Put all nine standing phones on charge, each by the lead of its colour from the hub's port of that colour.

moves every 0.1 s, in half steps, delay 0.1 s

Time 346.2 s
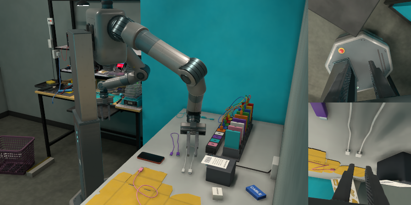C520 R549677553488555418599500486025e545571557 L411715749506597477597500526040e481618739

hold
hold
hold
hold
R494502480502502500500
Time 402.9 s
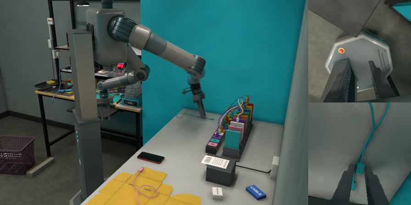C520 R589689704529595490534500594025e559583638 L411715749506597477597500526040e481618739

hold
hold
hold
hold
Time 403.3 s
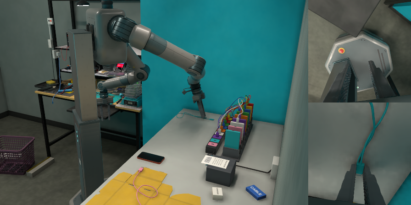C520 R589689704529595490534500594016e559583637 L411715749506597477597500526040e481618739

hold
R497478497500502500500
R493460488500506500500
R480454462500522500500e518476469
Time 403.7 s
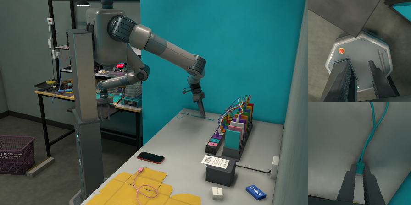C520 R589688704529595490534500594016e559582637 L411715749506597477597500526040e481618739

R466464434500536500500e516484452
R455478413500548500500
R451490404500552500500
R451506406498552501500
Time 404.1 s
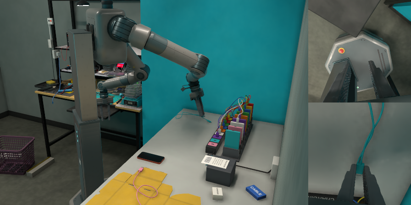C520 R583682693527595484552499585016e562579629 L411715749506597477597500526040e481618739

R456520416498548501500
R468534443498534501500
R482538471
R492530490
